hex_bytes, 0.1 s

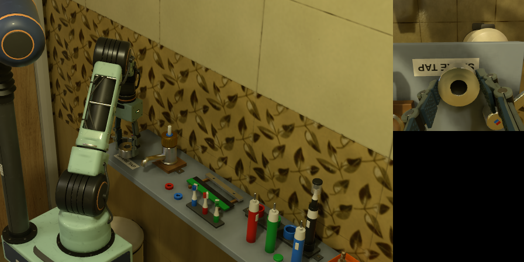R -200 1140 1847, -1 100 0, -82 -1 57, 58. Base. Camera 1181, 2 50 86, 100 -3 0

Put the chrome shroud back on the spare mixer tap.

7F57EE6FC7FE7FB834ACA800800800
